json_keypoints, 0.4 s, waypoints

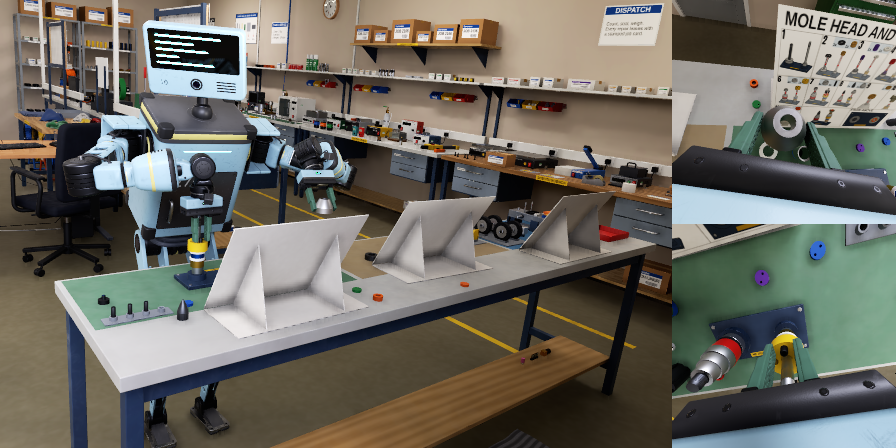R 454 -146 966, 1 1 -100, 4 -100 -1, 26. L 570 199 1063, 67 -10 -74, -15 -99 0, 57. Base. Camera 1902 -775 1438, -77 59 -25, 59 80 9
{"right": {"points": [453.1, -147.0, 1086.3, 453.1, -123.3, 966.5, 455.1, -168.9, 966.2]}, "left": {"points": [490.4, 211.7, 1151.1, 564.5, 160.9, 1062.6, 576.3, 237.3, 1062.5]}, "base": [0.0, 0.0, 0.000]}

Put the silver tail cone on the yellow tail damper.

{"right": {"points": [453.1, -147.0, 1111.3, 453.1, -123.3, 991.5, 455.1, -168.9, 991.2]}, "left": {"points": [490.0, 211.2, 1151.0, 565.4, 165.6, 1062.8, 575.4, 232.3, 1062.7]}, "base": [-0.4, 0.3, 0.000]}
